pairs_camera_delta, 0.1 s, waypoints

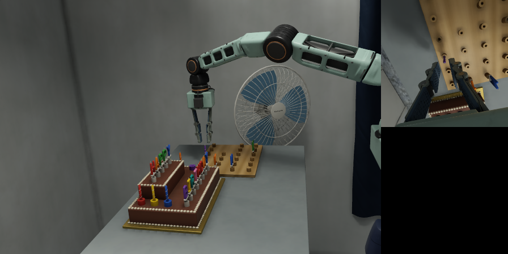R 54 39 1447, 9 96 27, 96 -1 -28, 24. Base. Camera 539, -8 -96 -27

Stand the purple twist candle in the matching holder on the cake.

position x=+1 y=+0 z=+1 rotation rx=+0.2 ry=+0.2 rz=+0.1 | base forward=+0 left=+0 turn_left=+0.0
